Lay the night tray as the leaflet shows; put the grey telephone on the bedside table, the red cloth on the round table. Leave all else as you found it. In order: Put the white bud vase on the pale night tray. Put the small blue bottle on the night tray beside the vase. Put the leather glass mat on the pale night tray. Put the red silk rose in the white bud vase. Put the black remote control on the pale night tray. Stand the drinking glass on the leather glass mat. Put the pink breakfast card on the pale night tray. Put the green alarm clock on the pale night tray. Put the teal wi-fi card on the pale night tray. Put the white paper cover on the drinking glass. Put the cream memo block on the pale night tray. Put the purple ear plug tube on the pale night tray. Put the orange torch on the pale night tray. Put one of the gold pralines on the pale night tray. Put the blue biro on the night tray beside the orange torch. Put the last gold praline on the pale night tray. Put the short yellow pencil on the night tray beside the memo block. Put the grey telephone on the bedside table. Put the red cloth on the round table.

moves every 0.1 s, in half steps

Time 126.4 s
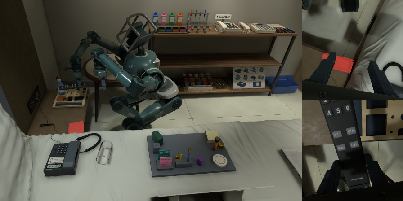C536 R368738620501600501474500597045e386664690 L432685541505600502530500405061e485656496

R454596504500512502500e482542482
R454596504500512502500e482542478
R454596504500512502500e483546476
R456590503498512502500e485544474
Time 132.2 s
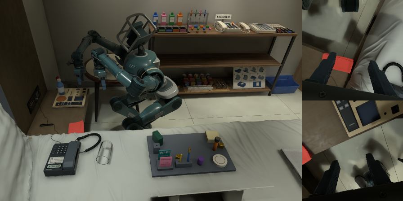C536 R375725619500600500510500600050e388661692 L432685541505600502530500405061e485656496

R544406495500510498500e518462504
R542406497500510500500e520460502
R542408495500510500500e521460498
R542408495500512500500e521458496
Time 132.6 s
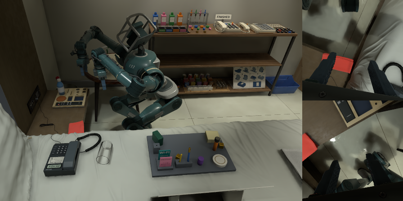C536 R383708618500600500516500599050e392652693 L432685541505600502530500405061e485656496

R542412495500510500500e522460495
R538418496500510500500e520464494
R529434496500508498500e516470493
R521454498
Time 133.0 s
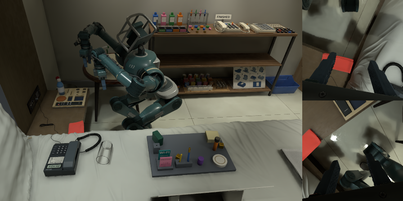C536 R392688617500600500525500597050e396644691 L432685541505600502530500405061e485656496

R513476499500502500500
R504490499
hold
hold
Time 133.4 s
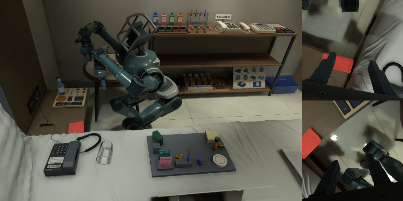C536 R393684617499600500525500597050e397643691 L432685541505600502530500405061e485656496

hold
hold
R500502500
hold
R500502500
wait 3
